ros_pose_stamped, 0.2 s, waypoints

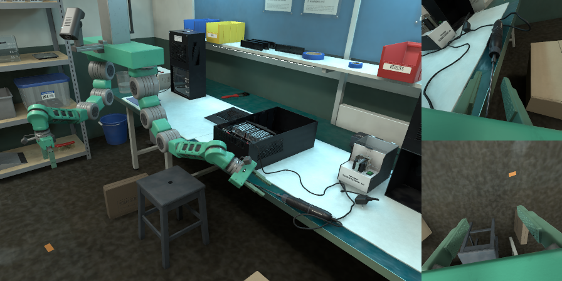R 470 78 700, 0 0 -100, 0 -100 0, 104. L -19 1017 780, -34 81 -48, 86 7 -51, 40. Base. Camera 799 1557 1454, -62 -65 -44, -72 69 1
right_pose: {position: {x: 0.4701, y: 0.0777, z: 0.6997}, orientation: {x: -1.000, y: 0.000, z: 0.000, w: 0.000}}
right_gripper: {position: 0.1040}
left_pose: {position: {x: -0.0194, y: 1.0169, z: 0.7805}, orientation: {x: -0.668, y: -0.540, z: -0.140, w: 0.492}}
left_gripper: {position: 0.0400}
base: {forward: 0.0000, left: 0.0000, turn_left: 0.000}

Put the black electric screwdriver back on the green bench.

right_pose: {position: {x: 0.4699, y: 0.0776, z: 0.6996}, orientation: {x: -1.000, y: 0.000, z: 0.000, w: 0.000}}
left_pose: {position: {x: -0.0217, y: 1.0330, z: 0.7800}, orientation: {x: -0.656, y: -0.573, z: -0.163, w: 0.463}}
base: {forward: -0.0001, left: 0.0000, turn_left: 0.000}
